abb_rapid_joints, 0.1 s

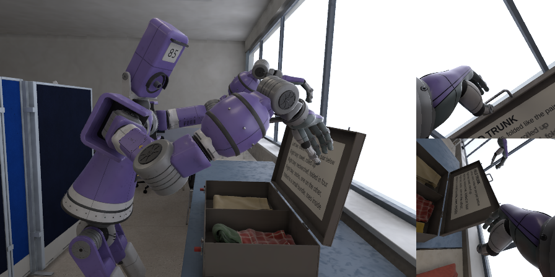R joints 80 60 -26 84 93 -72 -52, 580 -354 424, 51 0 -86, 49 82 29, 40, tips 15 20 124, 21 75 125, 4 74 125, -13 75 122. L joints 113 16 -47 65 36 -79 29, 701 100 563, 44 -1 -90, -90 6 -44, 33, tips 15 -23 125, 21 -71 126, 4 -71 126, -12 -71 122. Torso joints 489. Base. Camera 283 -1035 543, 3 99 -12, 100 -2 3
T_ROB_R: MoveAbsJ [80.4,60.3,-25.8,83.6,92.7,-71.7,-51.9], vmax, fine, tool0;
T_ROB_R: g_MoveTo 39.7;
T_ROB_R: Set_thumb [15.0,19.7,124.3];
T_ROB_R: Set_index [21.1,74.7,125.5];
T_ROB_R: Set_middle [3.8,74.2,125.1];
T_ROB_R: Set_ring [-12.6,74.9,121.7];
T_ROB_L: MoveAbsJ [113.2,15.8,-47.0,64.6,35.8,-78.7,28.7], vmax, fine, tool0;
T_ROB_L: g_MoveTo 33.3;
T_ROB_L: Set_thumb [14.5,-22.8,124.5];
T_ROB_L: Set_index [21.1,-71.2,126.1];
T_ROB_L: Set_middle [3.8,-71.1,125.7];
T_ROB_L: Set_ring [-12.4,-71.5,121.9];
Set_torso [489.3];
Set_base [0.0,0.0,0.0];

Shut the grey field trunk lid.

T_ROB_R: MoveAbsJ [80.3,60.3,-25.8,83.6,92.8,-71.7,-51.9], vmax, fine, tool0;
T_ROB_R: g_MoveTo 40.0;
T_ROB_R: Set_thumb [15.0,19.5,124.3];
T_ROB_R: Set_index [21.0,74.0,125.6];
T_ROB_L: MoveAbsJ [113.7,13.4,-47.6,58.6,32.8,-74.4,29.8], vmax, fine, tool0;
T_ROB_L: g_MoveTo 33.5;
T_ROB_L: Set_thumb [14.6,-22.6,124.5];
